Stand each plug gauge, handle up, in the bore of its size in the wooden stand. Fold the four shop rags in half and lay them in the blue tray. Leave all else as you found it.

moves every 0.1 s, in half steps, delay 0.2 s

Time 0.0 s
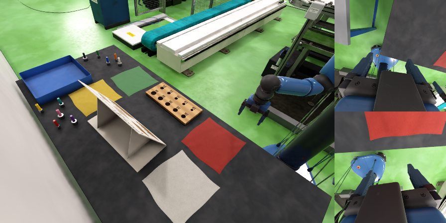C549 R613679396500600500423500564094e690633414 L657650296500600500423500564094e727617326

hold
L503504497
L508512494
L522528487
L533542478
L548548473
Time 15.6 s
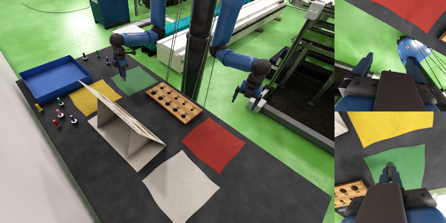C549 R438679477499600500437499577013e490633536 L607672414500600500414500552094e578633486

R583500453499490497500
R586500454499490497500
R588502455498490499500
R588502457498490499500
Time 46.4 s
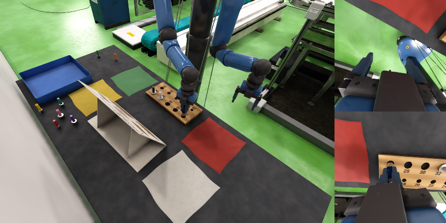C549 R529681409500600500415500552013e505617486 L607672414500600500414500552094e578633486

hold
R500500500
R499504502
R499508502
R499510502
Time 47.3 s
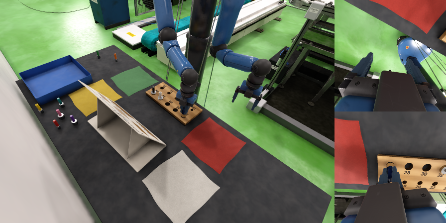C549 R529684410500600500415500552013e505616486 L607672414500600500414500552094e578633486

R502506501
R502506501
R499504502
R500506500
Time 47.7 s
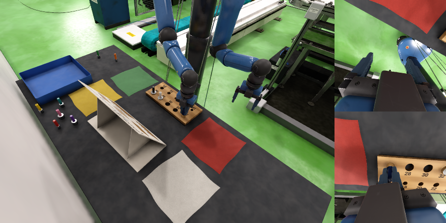C549 R529685410500600500415500552013e505616485 L607672414500600500414500552094e578633486

R500510500
R500510500
R500510500
R500506500
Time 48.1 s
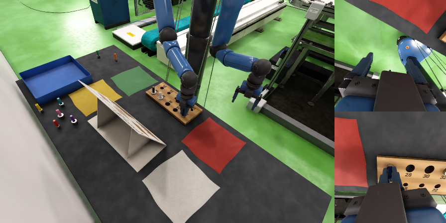C549 R529687410500600500415500552013e505616485 L607672414500600500414500552094e578633486

R500504500
R500504500
R500504500
R500506500
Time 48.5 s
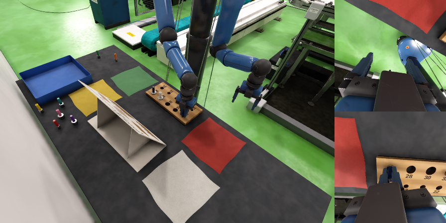C549 R529689410500600500415500552013e505616485 L607672414500600500414500552094e578633486

R500500500
hold
hold
hold
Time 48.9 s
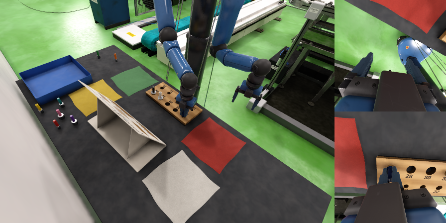C549 R529689410500600500415500552013e505616485 L607672414500600500414500552094e578633486

hold
hold
R500500500500500500525
hold
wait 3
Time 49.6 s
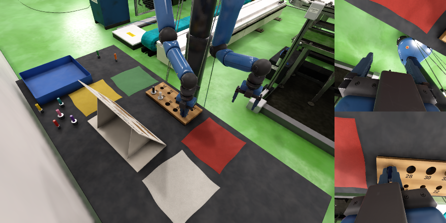C549 R529689410500600500415500552019e505616485 L607672414500600500414500552094e578633486

hold
R499498502
R499486502
R500472500
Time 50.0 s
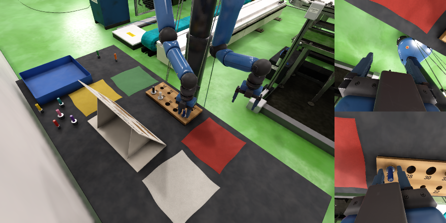C549 R529689410500600500415500552038e505616485 L607672414500600500414500552094e578633486

R500456500
R500444500
R500458500
R499484502
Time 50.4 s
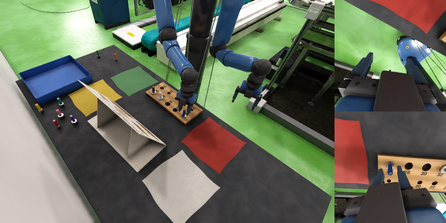C549 R529681410500600500415500552038e505617486 L607672414500600500414500552094e578633486

hold
hold
R490500503
R476498506500502500500
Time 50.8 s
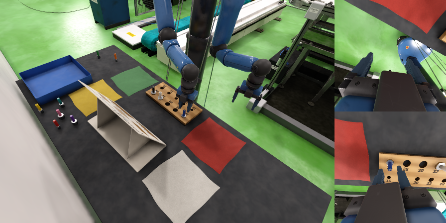C549 R529678410500600500415500552038e505617486 L607672414500600500414500552094e578633486

R454498515500504500500
R435498521500506500500
R418498528500508500500
R409498529500510500500
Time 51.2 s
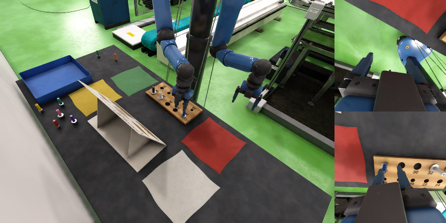C549 R522677412500600500416500554038e502619489 L607672414500600500414500552094e578633486

R408498533500510500500
R408498537502510501500
R410498542502510501500
R415500548500510500500
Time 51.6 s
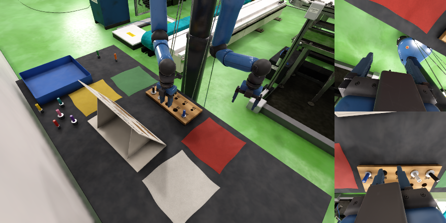C549 R504677418501600499420501559038e494624497 L607672414500600500414500552094e578633486

R419500554499510502500
R421500561501512503500
R422500563502512501500
R424500564500512500500
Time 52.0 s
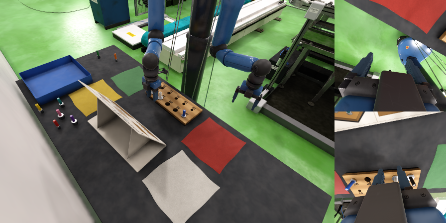C549 R483677430500600500425501566038e488629508 L607672414500600500414500552094e578633486

R424500564502512501500
R424500564501512503500
R424500564499512502500
R425500567500512500500
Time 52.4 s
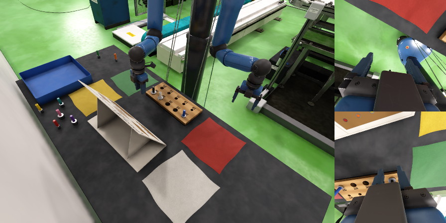C549 R466677444501600500432501573038e485631519 L607672414500600500414500552094e578633486

R425500567502512501500
R425500567501512503500
R427502567501510503500
R430500571502510501500
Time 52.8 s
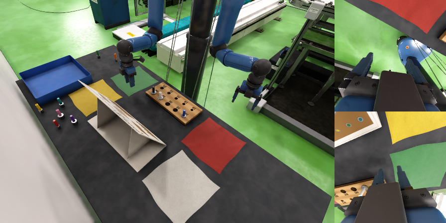C549 R449677459501600500439501579038e485633528 L607672414500600500414500552094e578633486

R433502574502510501500
R433502574501510503500
R434502576501510503500
R436500577502510501500
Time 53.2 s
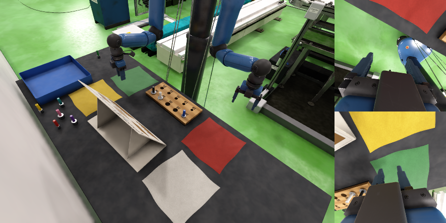C549 R433677475501600500445501584038e486633532 L607672414500600500414500552094e578633486

R436500577502510501500
R434502576502510501500
R434502576502510501500
R434502578502510501500
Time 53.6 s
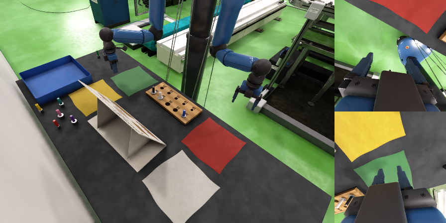C549 R419677492501600500452501588038e486633534 L607672414500600500414500552094e578633486

R436502579501510503500
R437502580501510503500
R437500580500510500500
R439500580500510500500
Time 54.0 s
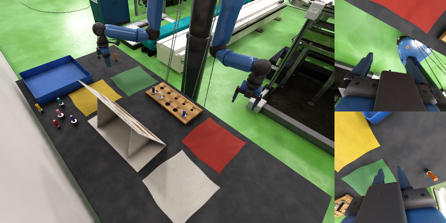C549 R405678509500600500459500591038e481633533 L607672414500600500414500552094e578633486

R442500583502510501500
R444500584502508501500
R446500585502508501500
R447500587502508501500
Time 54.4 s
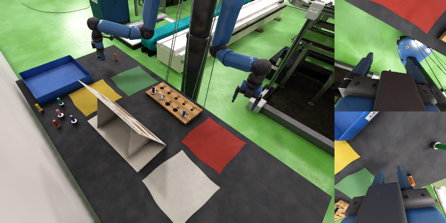C549 R392678528501600499466501594038e472631534 L607672414500600500414500552094e578633486

R449500588502508501500
R450500586501510503500
R455500577501508503500
R461500567502506501500
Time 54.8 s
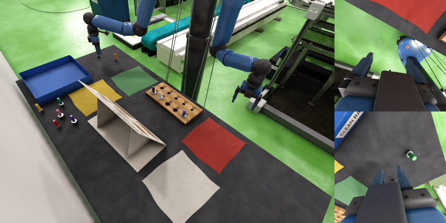C549 R381678547501600500472501596038e461629538 L607672414500600500414500552094e578633486

R472500547
R484498528500502500500
R494498511
hold
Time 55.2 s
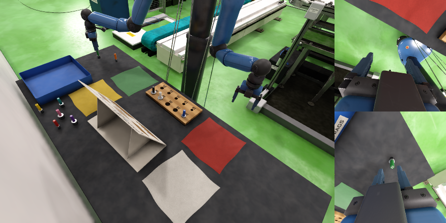C549 R374678560501600500476500597038e452625543 L607672414500600500414500552094e578633486

hold
R500500500
hold
R500510500
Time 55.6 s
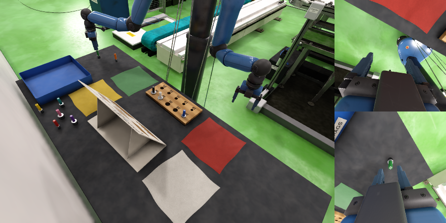C549 R373678560500600500476500597038e451624544 L607672414500600500414500552094e578633486

R500520500
R500530500
R500536500
R500538500
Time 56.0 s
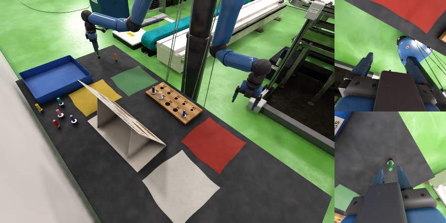C549 R373681560500600500476500597038e451624544 L607672414500600500414500552094e578633486

R500534500
R500524500
R500518500
R500510500
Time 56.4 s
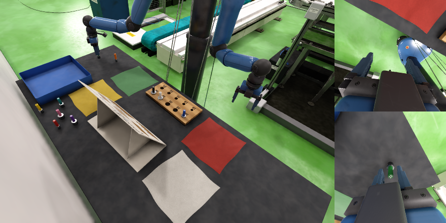C549 R373689560501600500476500597038e451624544 L607672414500600500414500552094e578633486

R502504501
R502502501
R500502500500500500462
R500500500
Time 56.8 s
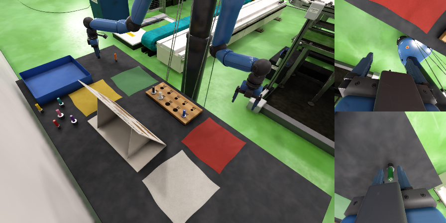C549 R373691560500600500476500597038e451624544 L607672414500600500414500552094e578633486

hold
hold
hold
hold
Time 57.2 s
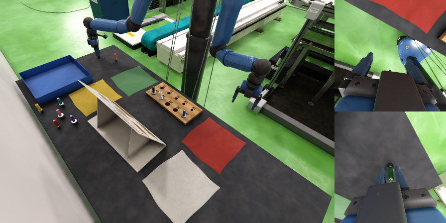C549 R373691560500600500476500597022e451624544 L607672414500600500414500552094e578633486

hold
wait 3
R500488500
R501474498
R502458494
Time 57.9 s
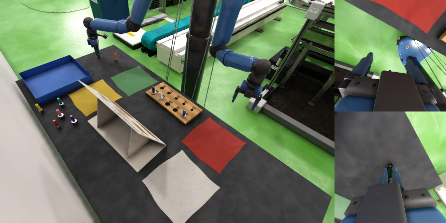C549 R373691560500600500476500597013e451624544 L607672414500600500414500552094e578633486

R507444487
R518448466500498500500
R532464441500496500500
R540478423500494500500
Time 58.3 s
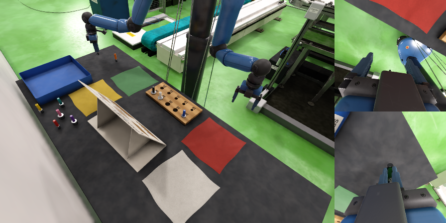C549 R374681558500600500476500597013e452625543 L607672414500600500414500552094e578633486

R546486414500492500500
R546490412500492500500
R546492412498492499500
R546492412498492499500
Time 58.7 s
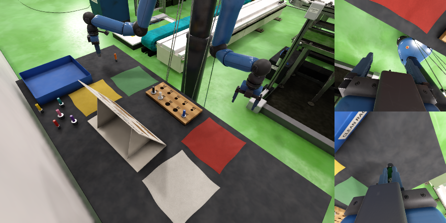C549 R382677543499600500472499596013e462629537 L607672414500600500414500552094e578633486

R549492411500492500500
R550492414500492500500
R551490416498492499500
R556490420498490499500
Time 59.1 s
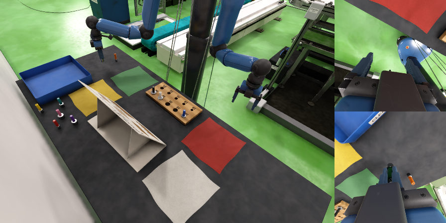C549 R394675521499600501465499594013e471631533 L607672414500600500414500552094e578633486

R564492423499488497500
R567494426499486497500
R569492427498486499500
R569492427498486499500
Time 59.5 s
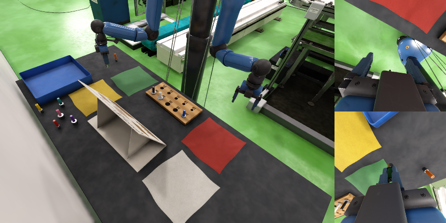C549 R408673504500600501458499591013e479632532 L607672414500600500414500552094e578633486

R569492427500486500500
R569492427500486500500
R569492427498486499500
R568494429499486497500
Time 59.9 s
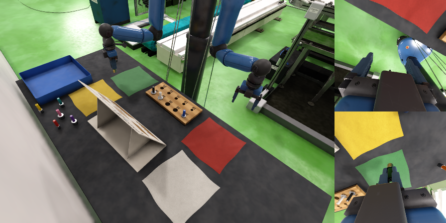C549 R421671490499600501450499586013e485633533 L607672414500600500414500552094e578633486

R571494432499486497500
R578496441498486499500
R586498450498486499500
R590498456499486497500
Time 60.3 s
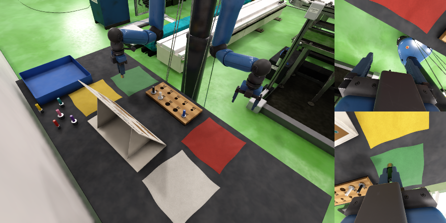C549 R439670473499600500439499580013e487633533 L607672414500600500414500552094e578633486

R591498458501488498500
R591498458500488500500
R591500458498488499500
R592500463499488497500
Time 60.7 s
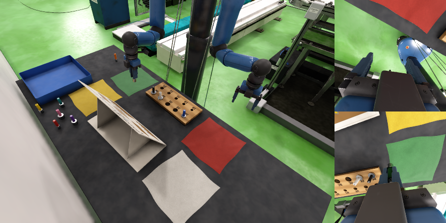C549 R459669463499600501432499573013e488633534 L607672414500600500414500552094e578633486

R594500470499488497500
R597500479499488497500
R599500491501490498500
R597500501501492498500
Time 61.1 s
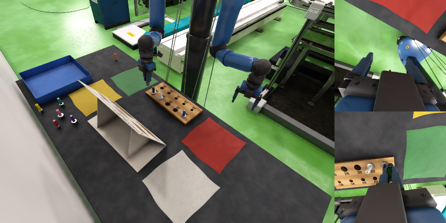C549 R480669456499600500425499567013e488633533 L607672414500600500414500552094e578633486

R594500504501492498500
R582502504499494497500
R565502502498496499500
R542500500500496500500
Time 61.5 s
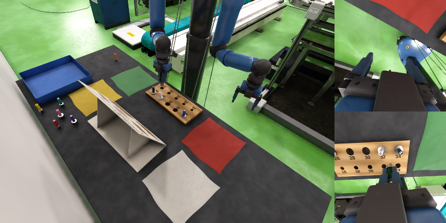C549 R501669457499600500421499561013e489633532 L607672414500600500414500552094e578633486

R525504501
R513528500
R503548499
R500550500
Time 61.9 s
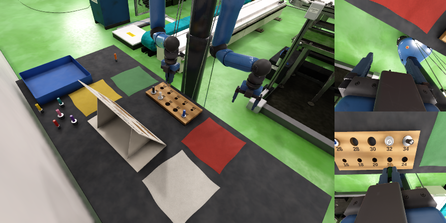C549 R509671457499600500420499560013e490633532 L607672414500600500414500552094e578633486

R499542502
R500522500
hold
hold
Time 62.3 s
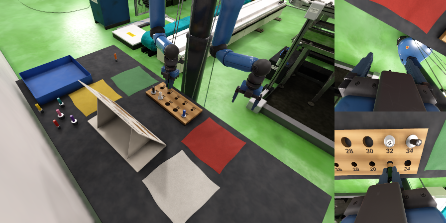C549 R509681457499600500420499560013e489633533 L607672414500600500414500552094e578633486

R500500500
hold
R500504500
R500508500
R500510500
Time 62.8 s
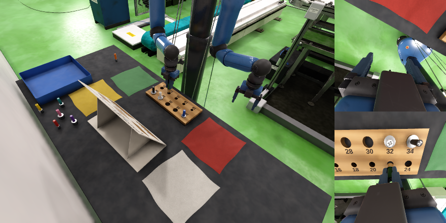C549 R509681457499600500420500560013e489633534 L607672414500600500414500552094e578633486

R502510501
R502508501
R500506500
R499506502
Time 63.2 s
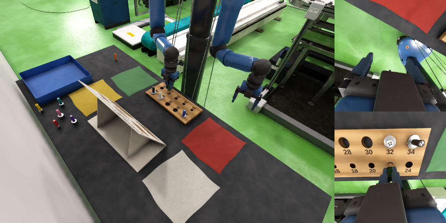C549 R509683457499600500420499560013e489633534 L607672414500600500414500552094e578633486

R499506502
R500506500
R500506500
R500506500
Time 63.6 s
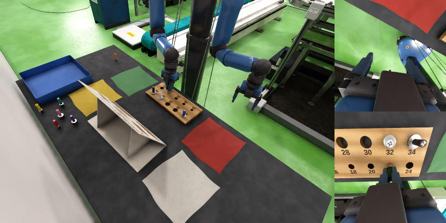C549 R509685457499600500420499560013e489633534 L607672414500600500414500552094e578633486

R500508500
R500510500
R500510500
R500508500
